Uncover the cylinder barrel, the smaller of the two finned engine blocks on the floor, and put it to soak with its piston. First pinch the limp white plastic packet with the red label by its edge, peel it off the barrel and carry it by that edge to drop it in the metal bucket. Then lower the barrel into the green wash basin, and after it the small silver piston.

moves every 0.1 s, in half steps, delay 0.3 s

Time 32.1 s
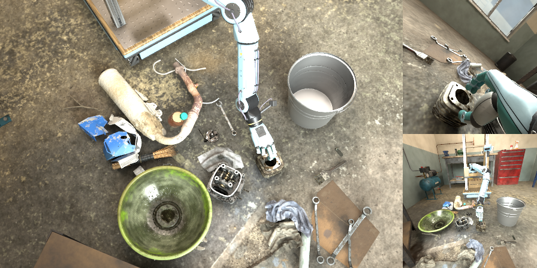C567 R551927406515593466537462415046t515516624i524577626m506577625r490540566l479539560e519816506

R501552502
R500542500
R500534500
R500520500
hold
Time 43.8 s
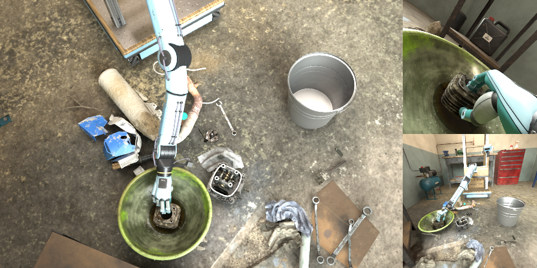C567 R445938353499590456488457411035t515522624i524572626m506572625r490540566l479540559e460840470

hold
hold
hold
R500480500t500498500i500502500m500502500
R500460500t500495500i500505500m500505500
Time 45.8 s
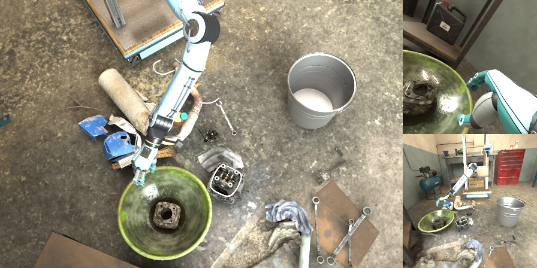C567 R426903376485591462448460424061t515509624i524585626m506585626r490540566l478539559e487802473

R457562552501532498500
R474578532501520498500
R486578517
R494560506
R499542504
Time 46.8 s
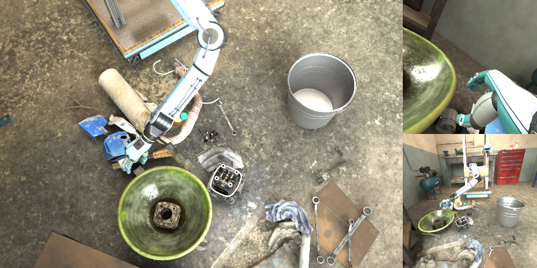C567 R413921391476593471426463444061t515509624i524585626m506585626r490540566l478539559e496834487

R500498500
R500500500
R500510500502500499500
R498526499506500495500
R498544499509500490500
R498556499510498488500
R498556499509498490500
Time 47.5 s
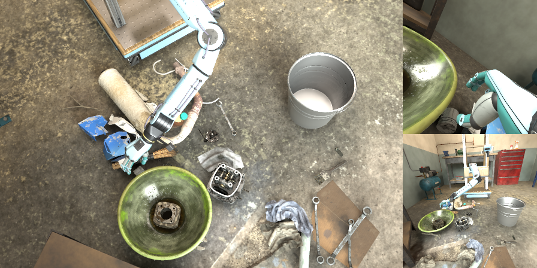C567 R413921391476593471426463443061t515509624i524585626m506585626r490540566l478539559e496835487

R500552500506498494500
R500548500
R500544500
R500536500
R500528500
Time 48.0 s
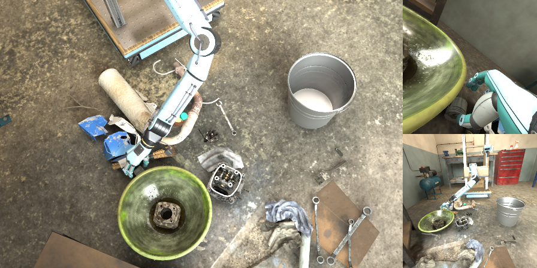C567 R413934392482596478425472441061t515509624i524585626m506585626r490540566l478539559e489836483

R500516500
hold
hold
hold
Rt500503500i500499500m500498500
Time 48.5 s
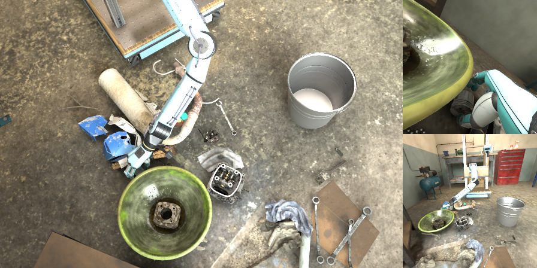C567 R412941392482596478424472441061t515509624i524585626m506585626r490540566l478539559e486846486

Rt500506500i500496500m500495500
Rt500506500m500495500
Rt500505500i500495500m500495500
Rt500504500i500495500m500495500
Rt500504500i500495500m500495500
Ri500495500m500494500
Rt500504500i500494500m500494500
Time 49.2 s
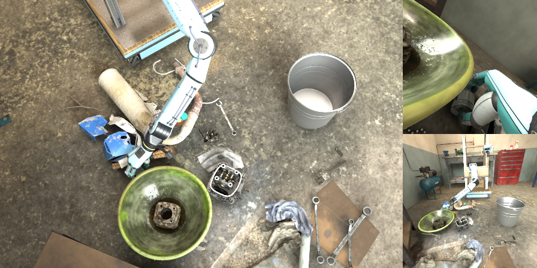C567 R413941392482596478425472441051t515515624i524581626m506580626r490540566l478539559e486846486

Rt500504500i500494500m500494500
Rt499499500i500494500m500500499
Rt500504499i500498499m500497499
Rt501514498i499495499m500494498r500500498l501501498
Rt502522495i499493498m500490497r500500497
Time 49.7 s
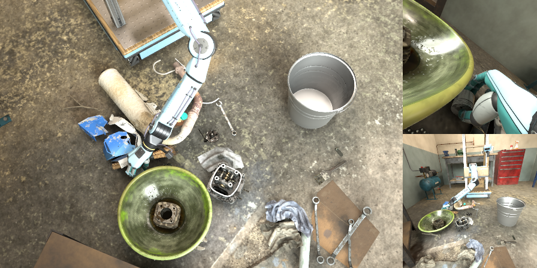C567 R413941392482596478425472441039t516518625i524572626m506572626r490540566l478539559e486846486

R500496500t501520495i499491498m499491497l501501497
Rt501517495i499489497m499490497r500500497
Rt501516496r500500497l501500498
Ri499491498r500500497l500500498
Rt501518495m500492498r500500497l500500498
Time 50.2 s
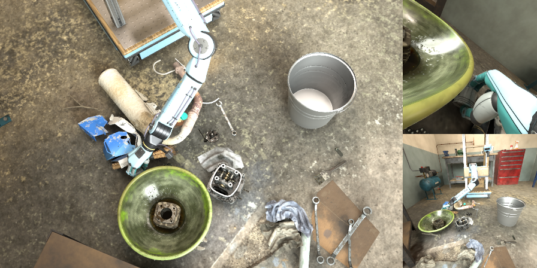C567 R413941392482596478425472441026t516526623i523567625m506567624r490540563l479540557e486846486

Ri500493499l500500498
Rr500501497l500501498
hold
R500488500
R500470500r500501499l500501498
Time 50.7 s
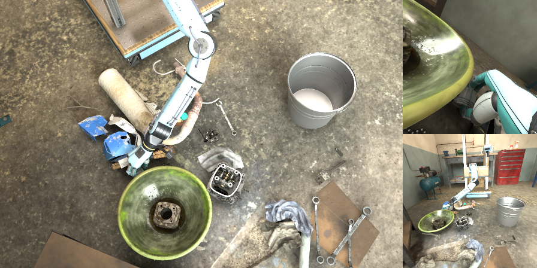C567 R413941392482596478425472441025t516525624i523565624m506566624r490540559l479540554e486846486

R500442500
R500410500
R498382499m499492497r500501499
R498366501
R503366490502496501500
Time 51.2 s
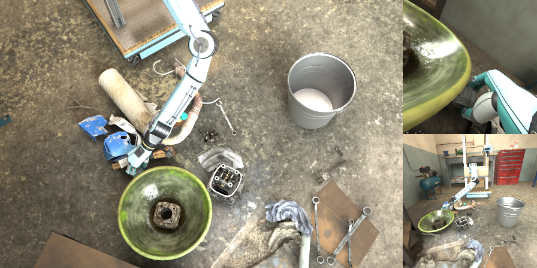C567 R413937392482596477425472441025t515525624i524565625m507566624r490542557l478542551e488841484

R509376471502486501500
R515404446501472502500
R522442423501462502500
R526474408501454504500
R528490402501452504500
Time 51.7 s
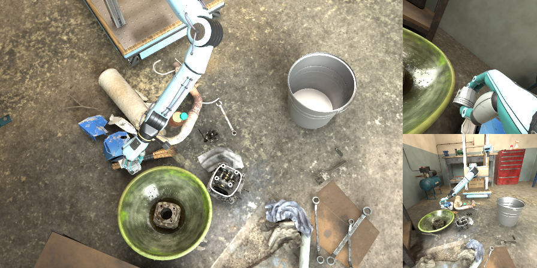C567 R413912390483596477426472439025t515525624i524565625m506565624r490542556l478542550e489808475

R529494400501450504500
R529494400501450502500
R528504402499452502500
R526516403499452502500
R521542419499460502500
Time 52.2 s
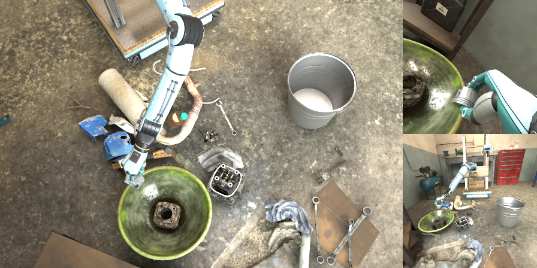C567 R418905371487596474450471418025t515525624i524565625m506565624r490542556l478542550e471795465

R514570441499472502500
R507592469500484500500
R504602487498492499500
R501594498
R504580501
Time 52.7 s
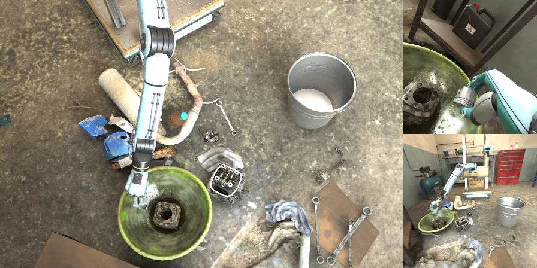C567 R424911352494596472479471407025t515525624i524565625m506565624r490542556l478542550e449803459

R501562502
R501550502
R499542502
R499536502
R500526500
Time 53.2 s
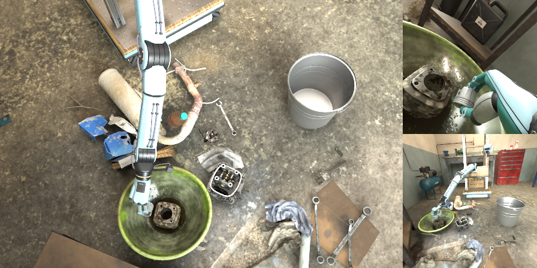C567 R424930350495596472482471406025t515525624i524565625m506565624r490542556l478542550e443825462

R502512501
R502502501
hold
hold
R500500500t501514496i499495499m500494498
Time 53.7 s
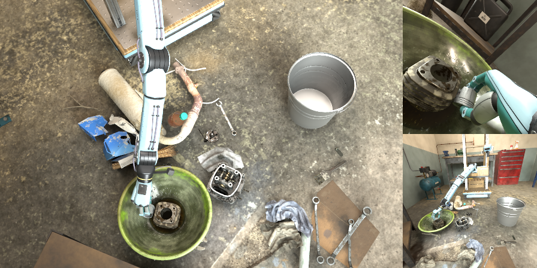C567 R424938351495596471482471406025t515525624i524565625m506565624r490542556l478542550e441836465

R500502500t500505499i500498499m500498499
Rt500499500i500501500m500501500
hold
Ri500501500m500501500
Rt500499500i500501500m500502500
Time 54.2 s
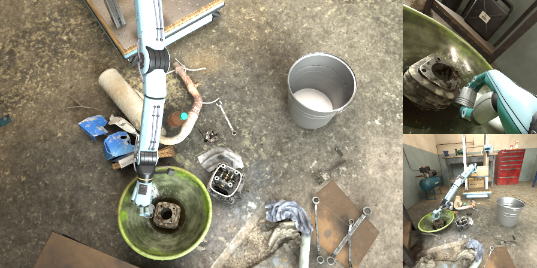C567 R424938351495596471482471406026t515524624i524565624m507566624r490542556l478542550e441837465

Rt500498500i500503500m500504500
Rt500493500i500509501m500509501r500499502l500499502
Rt500491500i500511500m500511501r500499504l500499503
Rt500490500i500512500m500511501r500497505l501498506
Rt500490500i500511500m500511500r500499506l501499503
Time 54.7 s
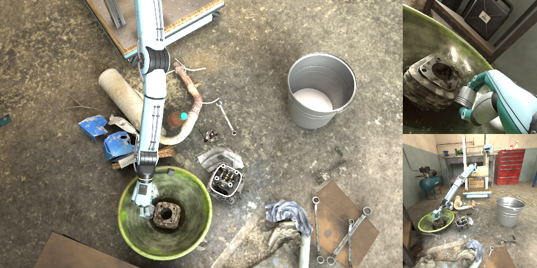C567 R424938351495596471482471406033t515521624i524569625m507570624r490542556l478542550e441837465

Rt500494500
Rr500501503l500500502
Rr500500502
Rr500500502
R500492500t500498500i500502500m500501500l500500502
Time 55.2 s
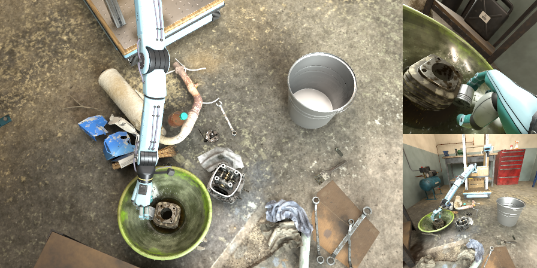C567 R424938351495596471482471406063t515508624i524585625m507586625r490540564l479540556e441837465

R499480498t500495500i500505500m500505500
R497466495t500492500i500508500m500508500
R498454493t500490500i500510500m500510500
R499440496t500489500m500510500l501499501
R500420500t500489499i500510499m500511500
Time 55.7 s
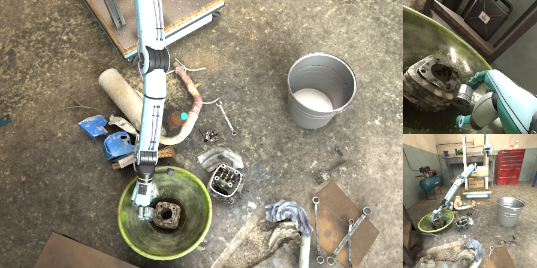C567 R424937350495596471482471406070t515504624i524590625m507590625r490540566l478540559e441836465

R502400507i500508499
R502386521493498502500t500496499e537360482
R505384539487496502500e549360492
R504390562476494503500e558370503
R504400576469494505500e558392509
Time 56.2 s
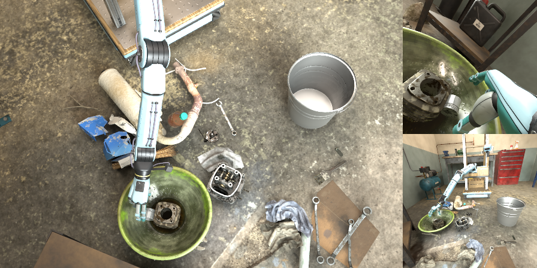C567 R424922350495595471482470406096t515489623i524605624m507605625r490540566l479539560e444819460

R503412585465492506500e552414514
R502422582467492506500e548438515
R501436571469492505500
R501450557475494505500
R500466542482496503500
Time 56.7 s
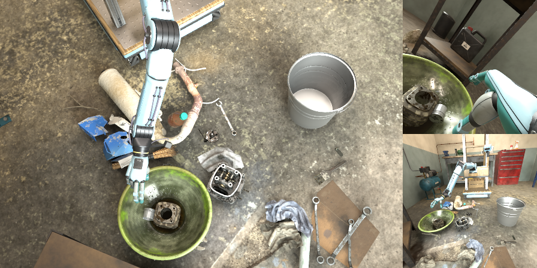C567 R425900363494588452487452413096t515488623i524606624m507606625r490540566l479539560e455793461

R498476527489498503500
R498486514
hold
hold
hold
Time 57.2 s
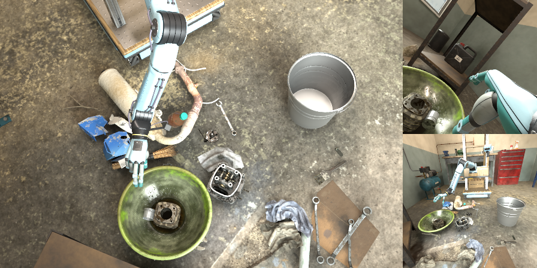C567 R425891373493579439492439421096t515488623i524606624m507606625r490540566l479539560e461786463

hold
hold
R500498500
R500500500
hold
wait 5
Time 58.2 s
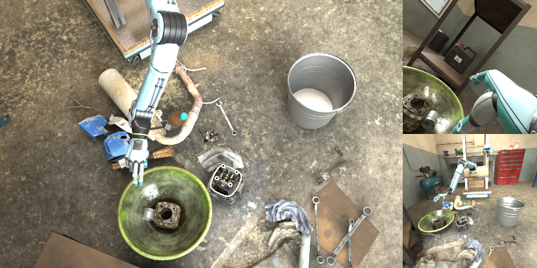C567 R425891373493579439492439421096t515488623i524606624m507606625r490540566l479539560e461786463

hold
hold
hold
hold
hold
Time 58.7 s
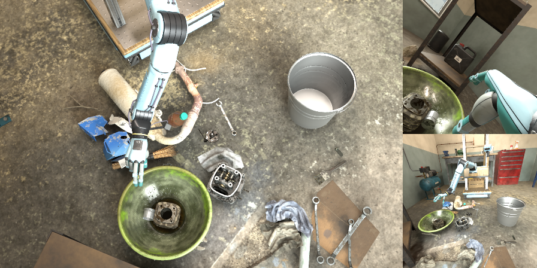C567 R425891373493579439492439421096t515488623i524606624m507606625r490540566l479539560e461786463

hold
hold
hold
hold
hold
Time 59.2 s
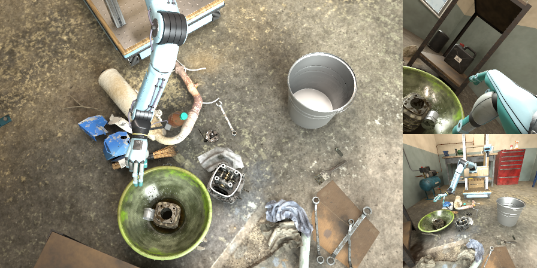C567 R425891373493579439492439421096t515488623i524606624m507606625r490540566l479539560e461786463

done
